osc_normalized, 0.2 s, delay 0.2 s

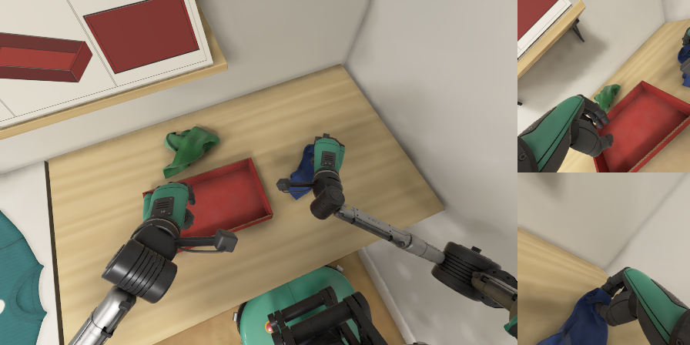R 541 -183 49, 44 -30 -85, 71 -46 53, 6, tips 16 38 123, 21 59 125, 4 59 125, -13 54 121, -28 55 109. L 467 192 178, 7 -2 -100, -97 21 -8, 18, tips 15 -30 124, 21 -63 125, 4 -63 125, -13 -64 122, -28 -66 109. Base. Camera 300 103 676, 35 -14 -93, -38 -93 0

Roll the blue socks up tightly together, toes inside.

[0.027, -0.007, -0.008, -0.065, -0.109, 0.080, 1.00, 0.000, 0.000, 0.000, 0.000, 0.000, 0.000, 0.000, 0.000, 0.000, 0.000, 0.000, 0.000, 0.000, 0.000, 0.000, 0.000, 0.000, 0.000, 0.000, 0.000, 0.000, 0.62, 0.000, 0.000, 0.000, 0.000, 0.000, 0.000, 0.000, 0.000, 0.000, 0.000, 0.000, 0.000, 0.000, 0.000, 0.000, 0.000, 0.000, 0.000]
